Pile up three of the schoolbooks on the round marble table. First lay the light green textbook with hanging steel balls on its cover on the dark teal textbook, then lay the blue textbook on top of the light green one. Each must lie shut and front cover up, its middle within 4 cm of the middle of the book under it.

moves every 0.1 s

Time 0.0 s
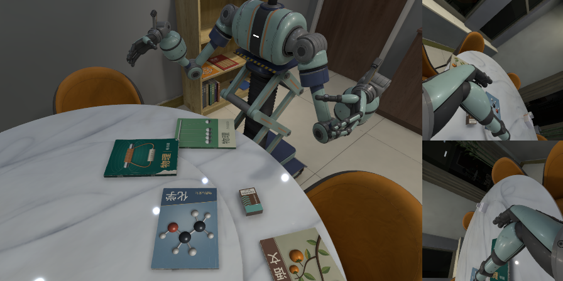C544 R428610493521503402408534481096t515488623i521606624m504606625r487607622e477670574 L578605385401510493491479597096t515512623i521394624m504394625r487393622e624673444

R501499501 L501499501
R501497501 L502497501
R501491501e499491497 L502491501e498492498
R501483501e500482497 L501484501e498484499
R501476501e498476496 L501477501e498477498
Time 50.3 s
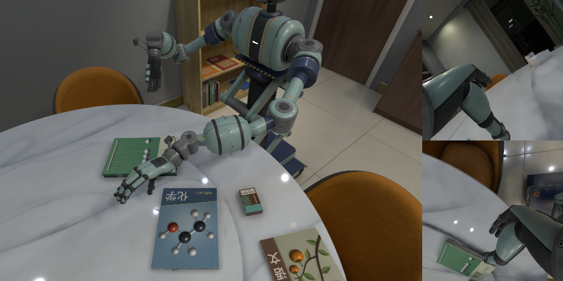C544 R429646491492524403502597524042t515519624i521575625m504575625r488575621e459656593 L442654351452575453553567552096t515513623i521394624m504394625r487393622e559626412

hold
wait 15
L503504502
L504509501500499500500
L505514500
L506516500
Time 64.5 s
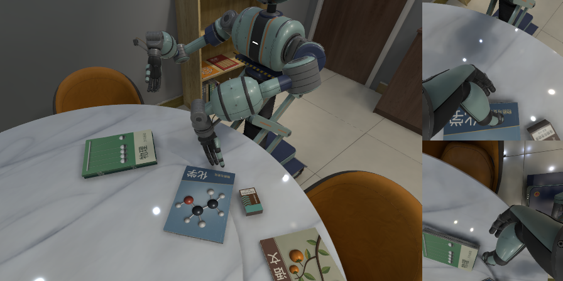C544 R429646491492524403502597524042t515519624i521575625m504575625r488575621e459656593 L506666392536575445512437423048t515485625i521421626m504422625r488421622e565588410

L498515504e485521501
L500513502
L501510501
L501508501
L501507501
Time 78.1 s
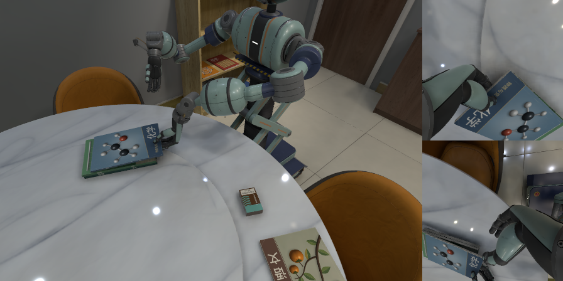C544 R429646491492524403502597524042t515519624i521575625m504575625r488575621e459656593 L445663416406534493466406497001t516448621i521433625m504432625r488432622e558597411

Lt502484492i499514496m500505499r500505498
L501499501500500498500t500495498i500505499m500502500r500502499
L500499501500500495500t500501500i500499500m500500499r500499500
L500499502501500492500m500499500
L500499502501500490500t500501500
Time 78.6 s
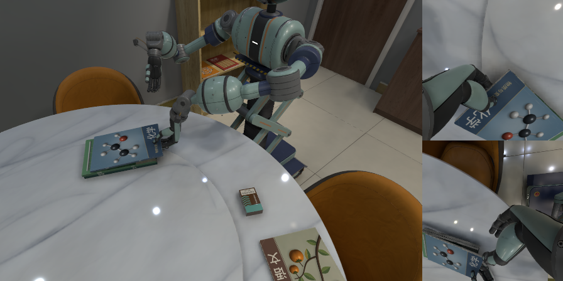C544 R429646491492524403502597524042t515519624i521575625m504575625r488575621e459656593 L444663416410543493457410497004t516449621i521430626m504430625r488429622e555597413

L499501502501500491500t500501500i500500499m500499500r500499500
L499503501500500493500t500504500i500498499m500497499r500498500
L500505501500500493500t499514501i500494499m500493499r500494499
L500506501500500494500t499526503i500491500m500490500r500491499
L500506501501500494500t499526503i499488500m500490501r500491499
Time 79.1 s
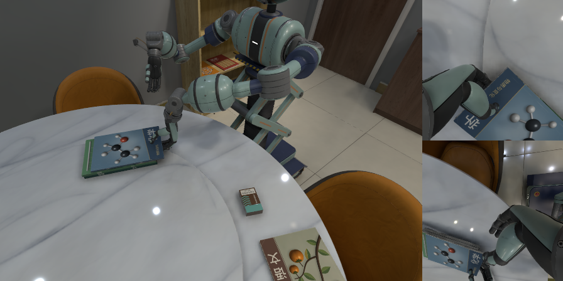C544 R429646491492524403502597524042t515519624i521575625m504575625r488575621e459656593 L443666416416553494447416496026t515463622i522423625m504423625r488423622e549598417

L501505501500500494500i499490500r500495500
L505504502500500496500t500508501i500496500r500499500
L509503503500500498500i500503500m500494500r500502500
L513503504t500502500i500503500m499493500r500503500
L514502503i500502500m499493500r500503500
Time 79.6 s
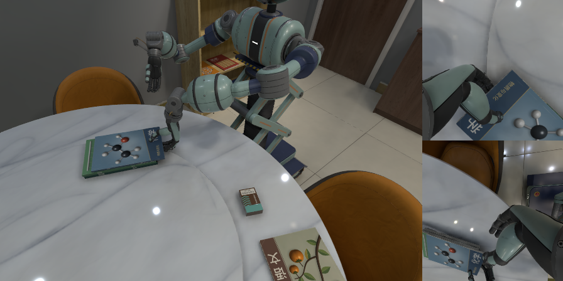C544 R429646491492524403502597524042t515519624i521575625m504575625r488575621e459656593 L446668417419559494441419495047t515481625i521419625m504419625r488420621e548598417

L515500503i500501500r500503500
L515500504m500495501r500503500
L513499504m501501500r500503500
L511499504m501504500e500501500
L507499502i500498501m500505500
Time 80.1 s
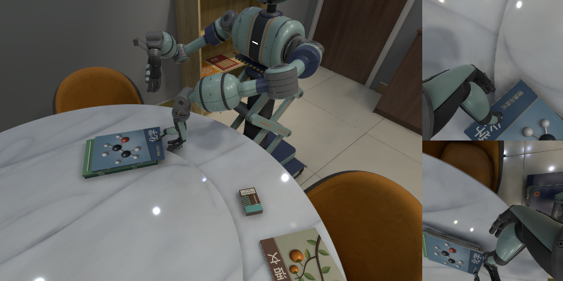C544 R429646491492524403502597524042t515519624i521575625m504575625r488575621e459656593 L453668418419559494442419496048t515482624i521420625m504416625r488424621e553595414

Lm500505500
Li501500500m500504500
Li500500499m500503500
Lm500503500
Li500499500m500503500
L501498503500499500500m500503500
L501495505500496500500
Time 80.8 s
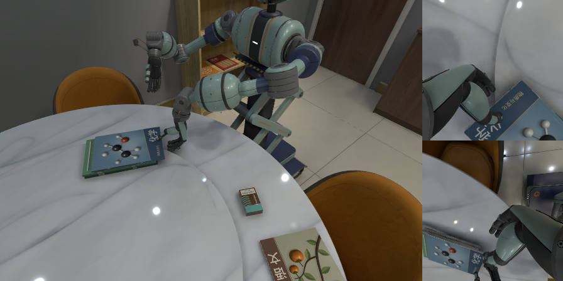C544 R429646491492524403502597524042t515519624i521575625m504575625r488575621e459656593 L453668419419559494441419495045t515482624i521420625m504424625r488424621e553595414

L500492507500493500500
L498489510499490500500i500501500
L497489511499488500500i500502500
L496490510500490500500i500503500
L494493505500494500500i500503500
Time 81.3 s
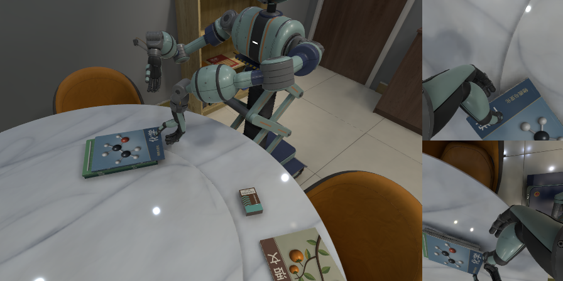C544 R429646491492524403502597524042t515519624i521575625m504575625r488575621e459656593 L451663423422559480443419485044t515482624i521422625m504425625r488424621e550590418

L491497500500497500500i500503500
L489500497
L488499497
L488499498
L489499498
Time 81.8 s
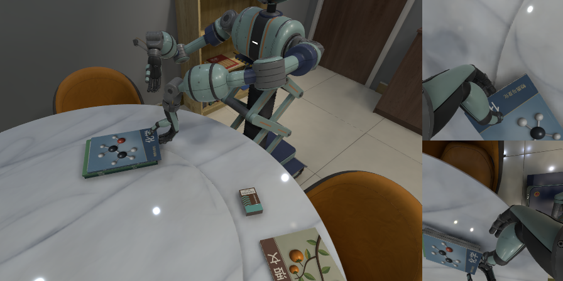C544 R429646491492524403502597524042t515519624i521575625m504575625r488575621e459656593 L444663421422559478443419484042t515482624i521424625m504425625r488424621e544592421

L495498499
L506496501
L516495497500500499500
L525495488501499496500
L529496478502499494500
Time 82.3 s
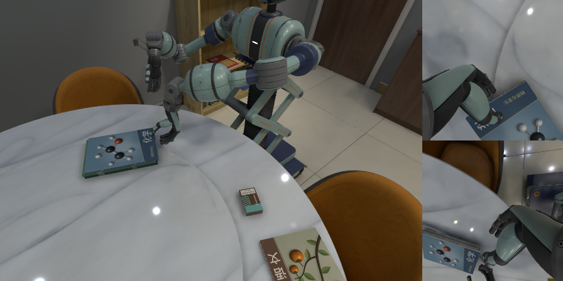C544 R429646491492524403502597524042t515519624i521575625m504575625r488575621e459656593 L447662419423560478442420484042t515482624i521424625m504425625r488424621e547591419

L529497470502498493500
L528498466503498492500
L528498465503498491500
L527499466502498491500
L524501469502498492500
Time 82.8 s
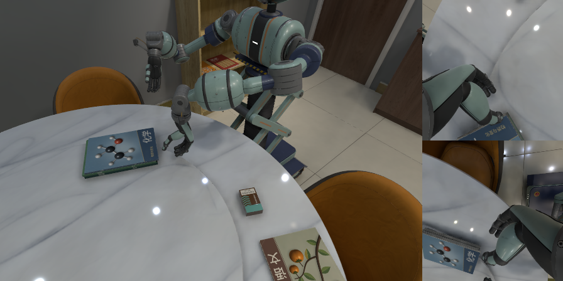C544 R429646491492524403502597524042t515519624i521575625m504575625r488575621e459656593 L462661402434572479432430478042t515482624i521424625m504425625r488424621e556592413

L517505475502498494500
L506510487
L500509496
hold
L501500501
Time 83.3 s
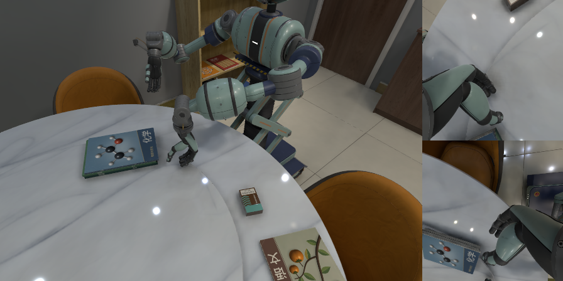C544 R429646491492524403502597524042t515519624i521575625m504575625r488575621e459656593 L467665393439577479428436475042t515482624i521424625m504425625r488424621e556595413

hold
hold
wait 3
L501499501
hold
L501499502
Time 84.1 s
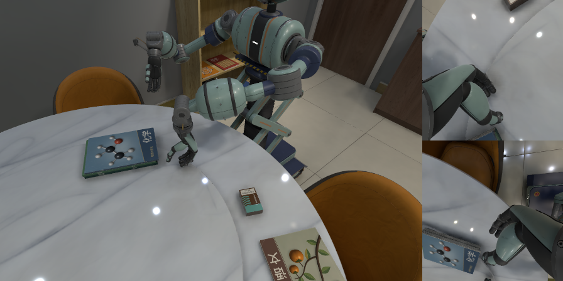C544 R429646491492524403502597524042t515519624i521575625m504575625r488575621e459656593 L467665393439577479428436475042t515482624i521424625m504425625r488424621e555596413

Le487503507
hold
L502498501
hold
L503503501
L503506501
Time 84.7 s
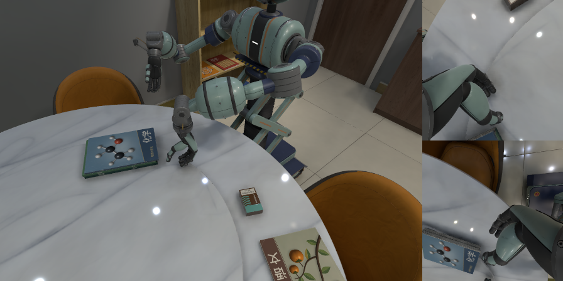C544 R429646491492524403502597524042t515519624i521575625m504575625r488575621e459656593 L467666393439577479428436475042t515482624i521424625m504425625r488424621e555594413

L503508501
L503508502
L503508502
L503507502
hold
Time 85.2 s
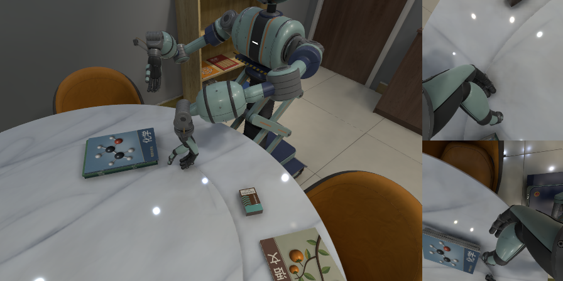C544 R429646491492524403502597524042t515519624i521575625m504575625r488575621e459656593 L467670393439577479428436475041t515482624i521425625m504427625r488424621e555596413

L501503501
Lm500497501
Lm500496501
hold
L503503499m500495501
L505502497
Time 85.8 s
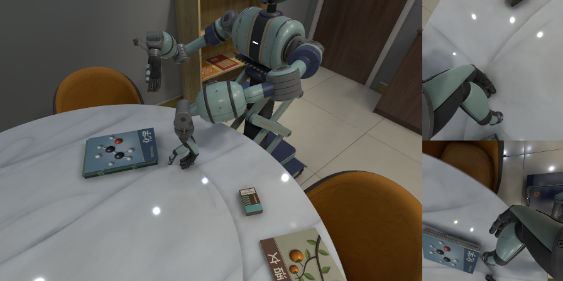C544 R429646491492524403502597524042t515519624i521575625m504575625r488575621e459656593 L468670393439577479427436475040t515482624i521426625m504428625r488424621e555596413

L508502494m500494501
L511502491i500498501m500493502
L514502489
L515502488i500497500m500493501
L515502487i500497500m501493501
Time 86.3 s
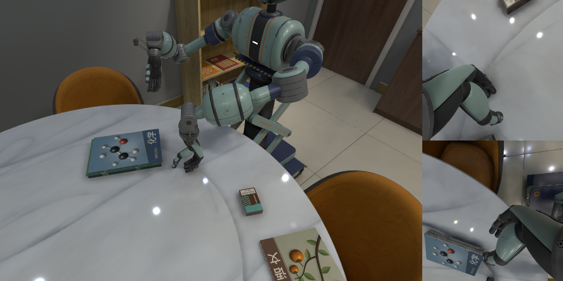C544 R429646491492524403502597524042t515519624i521575625m504575625r488575621e459656593 L472670389439577479428436475041t515482624i521426626m504426625r488424621e560596410

L515502487
L515502487
L514503487m500494501
L514503487
L514503487
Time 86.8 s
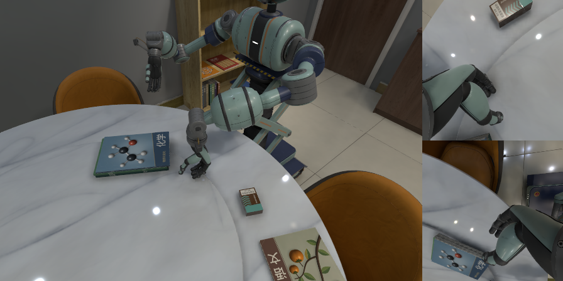C544 R429646491492524403502597524042t515519624i521575625m504575625r488575621e459656593 L478670382439577480428436475042t515482624i521425626m504425626r488424621e566597408

L513503487
L512503487
L511503488
L509503490
L507503493
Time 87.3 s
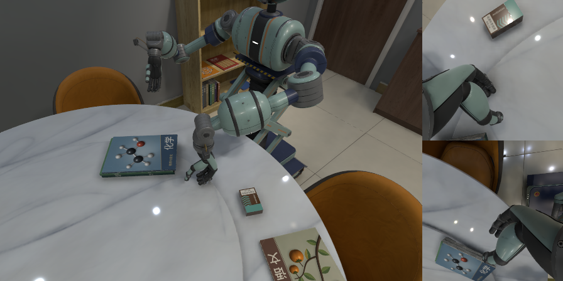C544 R429646491492524403502597524042t515519624i521575625m504575625r488575621e459656593 L484670375439577480427436475042t515482624i521424626m504424626r488424621e569597406

L505503495i500499500m500495500
L503503498
L502503500
hold
Lm500495501
Rt500498500i500502500m500502500r500502500 L501502501t500502500i501497500m500493501r500498500
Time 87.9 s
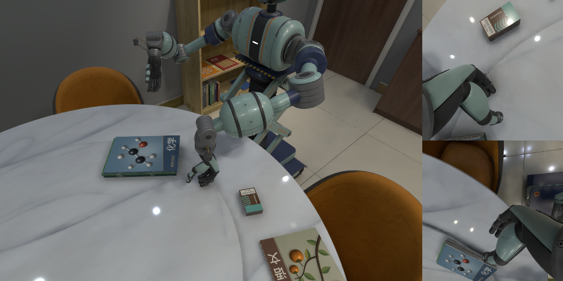C544 R429646491492524403502597524042t515519624i521575625m504575625r488575621e459656593 L485670373440577479427436475042t515482624i521424625m504424625r488424621e570598406

Rt500494500i500505500m500505500r500506500 L501497501t500506500i501493500m500489501r500494500
Rt500491500i500508500m500508500r500509500 L502490501t500509500i500489499m500484500r500491500
Rt501490500i500510500m500510500r500510500 L506480503499501501500t501510500i500488499m500482499r500490500
Rt501489500i500511500m500511500r500510500 L512471506499501502500t501511500i500491500r500489500
Rt500489500i500511500m500511500r500510500 L523467509498501504500t500511500i500492501m500495500r500489500
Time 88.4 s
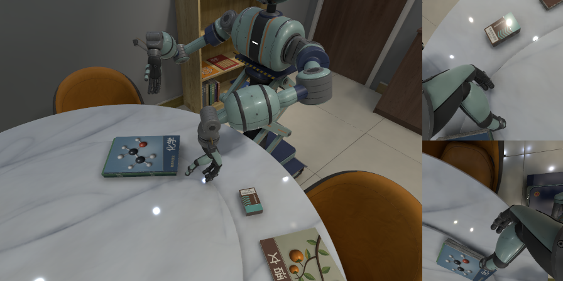C544 R429646491492524403502597524066t515507625i521587625m504587625r488588621e459656593 L487662374438576479428435476071t515494624i521410625m504405625r488412622e575594405

Rt500489500i500510500m500510500r500511500 L531468513498502506500t500511500i500491501m500496501r500489500
Rt500489500i500509500m500510500r500511500 L535468514498502506500t500511500i499494501m500494501r500491500
Rt500490499i500507500m500510500r500510500 L536468514498502506500t500510499i499494500m500492500r500492500e538491499
Rt500492498i500506499m500509500r500508500 L536469515498502506500t500507498i500493498m500493499r500493500
Ri500505499 L534470515499502506500t500504499m500496500r500494500
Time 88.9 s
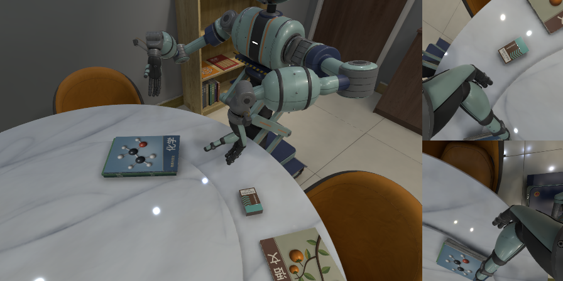C544 R429646491492524403502597524096t515489623i521603625m504605625r487606622e459656593 L507644382428566479436425482096t515511623i521397625m504394625r488395622e602588403

L530473513499502505500r500497500
L525478510499502504500
L518484507
L512489505500501501500
L506495503500500501500
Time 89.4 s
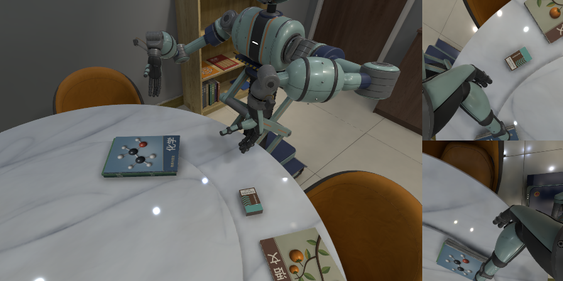C544 R429646491492524403502597524096t515487623i521606624m504606625r487607622e459656593 L516634386424562480440421484096t515512623i521395624m504394626r488393622e617590404

hold
L501499501
hold
hold
hold
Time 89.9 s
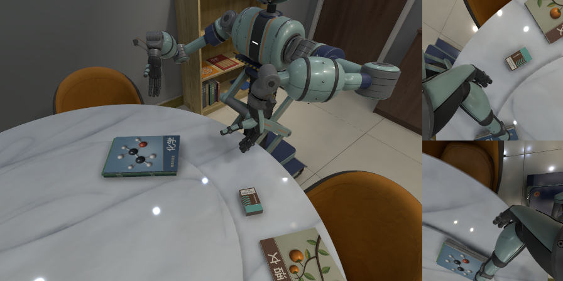C544 R429646491492524403502597524096t515487623i521606624m504606625r487607622e459656593 L516634386424562480441421484096t515512623i521395624m504394626r488393622e618590404

hold
hold
hold
hold
hold
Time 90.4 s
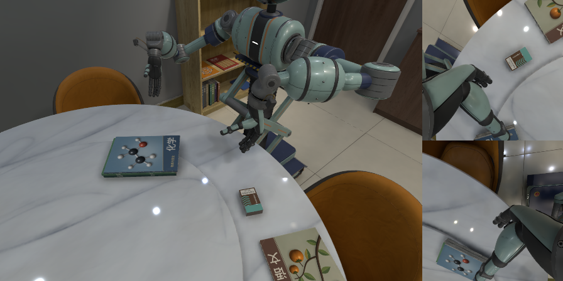C544 R429646491492524403502597524096t515487623i521606624m504606625r487607622e459656593 L517634386424562480441421484096t515512623i521395624m504394626r488393622e618590405

done
